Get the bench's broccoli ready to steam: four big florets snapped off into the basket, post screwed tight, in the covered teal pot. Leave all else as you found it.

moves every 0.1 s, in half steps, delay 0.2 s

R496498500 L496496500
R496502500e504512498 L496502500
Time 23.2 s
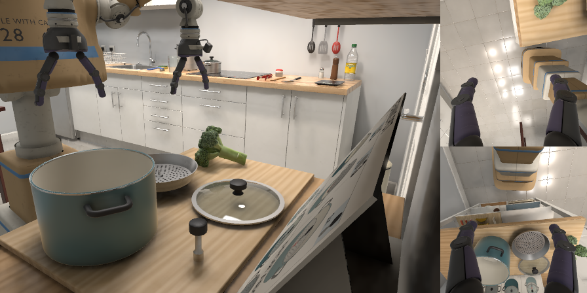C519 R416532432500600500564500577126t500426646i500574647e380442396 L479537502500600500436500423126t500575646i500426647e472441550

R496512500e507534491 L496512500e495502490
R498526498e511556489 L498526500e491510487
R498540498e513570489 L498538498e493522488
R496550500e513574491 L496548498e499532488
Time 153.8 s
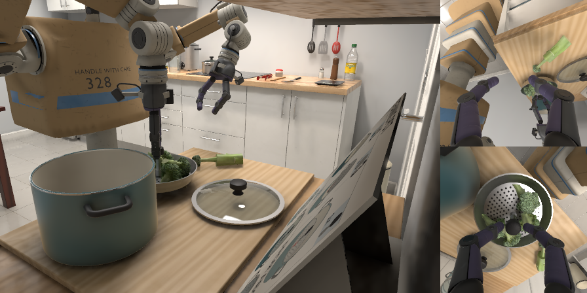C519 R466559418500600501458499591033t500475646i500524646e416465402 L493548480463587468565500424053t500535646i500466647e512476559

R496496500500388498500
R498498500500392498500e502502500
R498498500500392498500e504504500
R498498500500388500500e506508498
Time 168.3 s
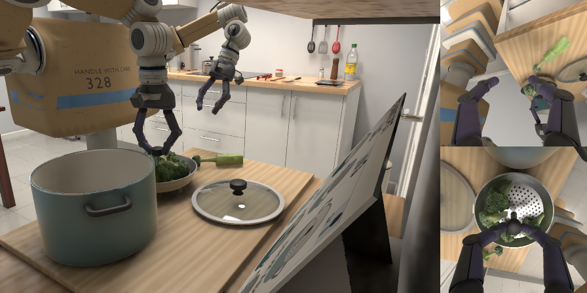C519 R466559418500600501405500530021t500481645i500519645e418474396 L493548480463587468565500424053t500535646i500466647e512476559

R496448500e489466519
R496432500e486462521
R496422500e482454529
R496418496e481452536
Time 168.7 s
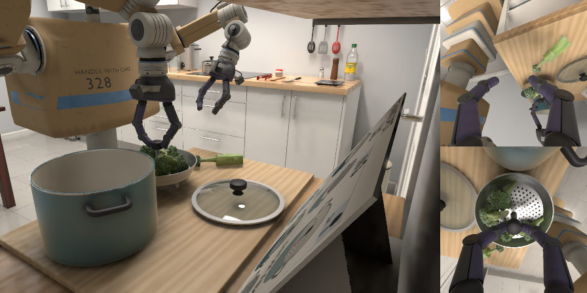C519 R466552418500600500405500531021t500481645i500519645e415466399 L493548480463587468565500424053t500535646i500466647e511476559

R493418486e480458532
R490422475e480464528
R483436459e476466522
R476450446e473472514
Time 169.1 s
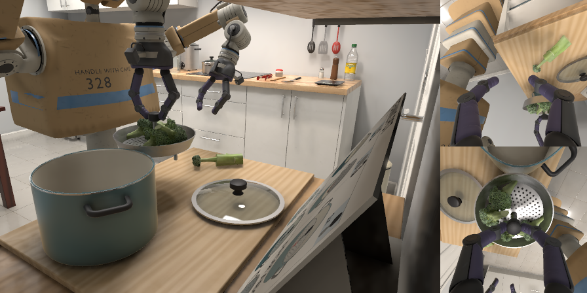C519 R465532414500600501405500531021t500481645i500519645e409456405 L493548480463587468565500424053t500535646i500466647e512476559

R471468432e476486500
R468482424e479496489
R466492418
R466496416
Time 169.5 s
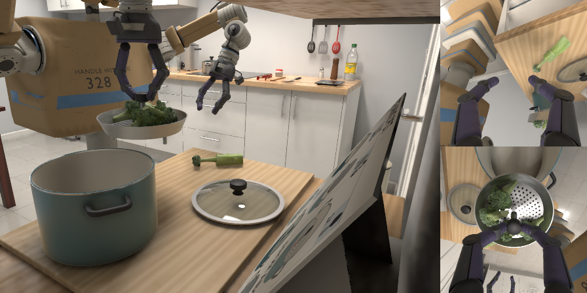C519 R461526402500600501405500531021t500481645i500519645e402452405 L493548480463587468565500424053t500535646i500466647e511476559

R466498418
R466500420
R471500428
R476498442
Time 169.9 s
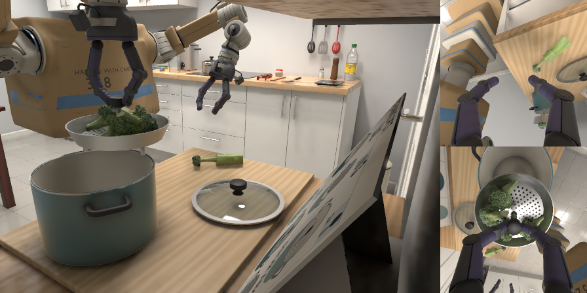C519 R454525384500600501405500531021t500481645i500519645e398453400 L493548479463587468565500424053t500535646i500466647e511476559

R481498459
R488498475
R493496490
R496496500
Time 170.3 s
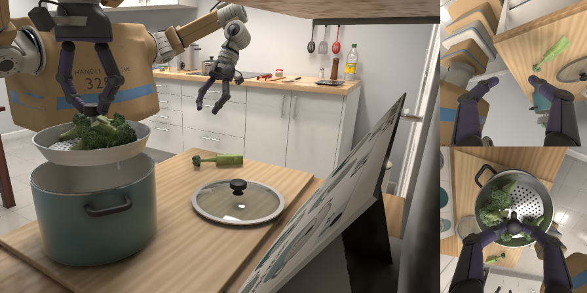C519 R449526372500600501405500531021t500481645i500519645e398455397 L493548479463587468565500424053t500535646i500466647e511476559

hold
hold
hold
hold
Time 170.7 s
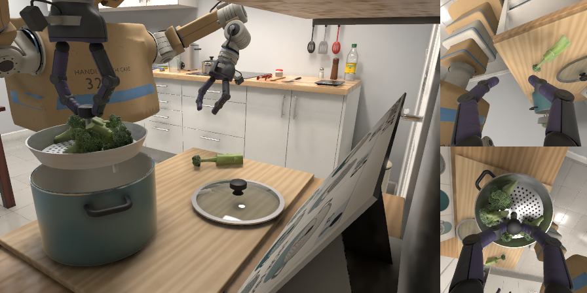C519 R449526371500600501405500531021t500481645i500519645e398456397 L493548479463587468565500424053t500535646i500466647e511476559

hold
R498496504
hold
R498496504
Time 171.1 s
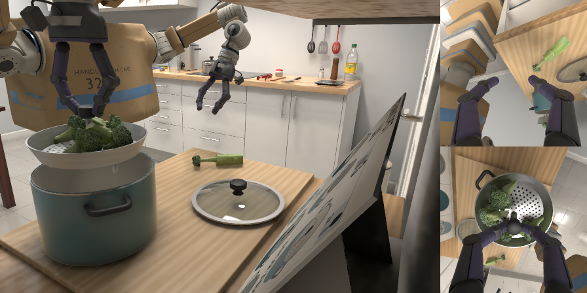C519 R449526371500600501405500531021t500481645i500519645e398456397 L493548479463587468565500424053t500535646i500466647e511476559

hold
hold
hold
R498504502
R500514502
